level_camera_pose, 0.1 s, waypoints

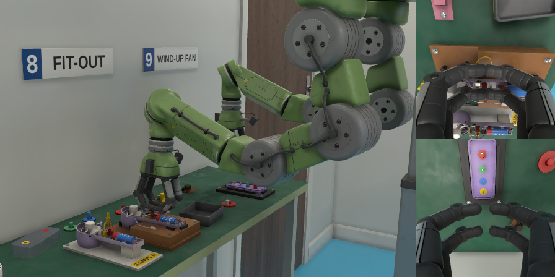R 72 353 1539, 0 100 0, -51 0 -86, 9, tips 18 -12 130, 18 13 130, -18 12 130, -18 -12 131. L -115 409 1185, -5 100 -5, 85 2 -52, 0, tips 18 4 131, 18 -6 131, -18 -4 128, -18 6 129. Base. Camera 1255, 0 19 98, 100 -2 0
R518588635500600500449500414009t500500500i500500500m500500500r500500500 L471602546495600495585502448000t500500500i500500500m500500500r500500500 B500500500

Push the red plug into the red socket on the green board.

R518588635500600500449500414010r500500499 L472606546497600495585500448000t500483486i500525479m500524484r500475483 B499500500
